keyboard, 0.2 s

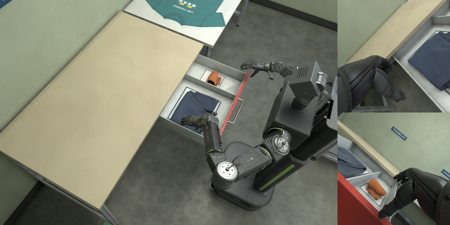R 585 1311 1121, -53 84 10, -81 -54 23, 81, tips 13 -11 103, 18 88 105, 3 90 105, -11 90 102, -24 88 86. L 186 1266 686, 3 100 4, 82 0 -58, 67, tips 12 1 104, 18 -79 105, 3 -79 105, -11 -79 103, -24 -79 90. Base. Camera 2158, 4 86 52, 100 -5 0

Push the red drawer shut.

R> d23 f16 s10 i1 j4 L> x1
